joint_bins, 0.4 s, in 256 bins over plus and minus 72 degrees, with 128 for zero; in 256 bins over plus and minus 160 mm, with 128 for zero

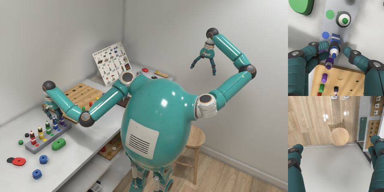R joints 115 51 -52 99 119 -115 -6, 361 -89 1234, 0 0 -100, 0 100 0, 126, tips 0 -75 146, 12 74 147, -12 74 147. L joints -50 14 93 97 -117 112 19, -280 595 897, 1 -1 -100, -24 97 -1, 27, tips 0 22 145, 12 -21 147, -12 -21 146. Torso joints 475. Base. Camera -1047 -433 1896, 74 39 -55, 52 -85 9

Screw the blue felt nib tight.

128 128 128 128 128 128 128 255 128 128 128 128 128 128 128 128 128 129 127 129 129 127 128 213 53 128 128 128 128 128 128 128 128 128 128 128 128 128
